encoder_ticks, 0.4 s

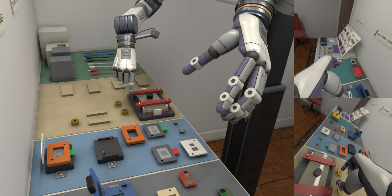R joints 29 38 -62 106 54 -51 -16, 416 -55 83, -2 1 -100, 35 94 0, 18, tips 15 23 124, 16 69 125, 6 43 73, -10 40 65, -21 39 59. L joints -20 64 8 138 14 -89 142, 447 428 306, 70 -12 -70, -3 -99 13, 96, tips 15 12 123, 21 -106 124, 4 -106 125, -13 -107 122, -28 -104 102. Torso joints 900. Base. Camera 674 749 480, -33 -83 -46, -93 36 3
2375,2479,1343,3253,2657,1462,1867,18,15,23,124,16,69,125,6,43,73,-10,40,65,-21,39,59,1825,2774,2140,3614,2213,1041,3664,96,15,12,123,21,-106,124,4,-106,125,-13,-107,122,-28,-104,102,900,0,0,2048

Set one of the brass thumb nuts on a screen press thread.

2360,2424,1366,3235,2536,1442,1998,21,14,21,125,15,73,126,6,43,74,-10,40,66,-21,39,59,1825,2774,2140,3614,2213,1041,3664,96,15,12,123,21,-106,124,4,-106,125,-13,-107,122,-28,-104,102,900,0,0,2048
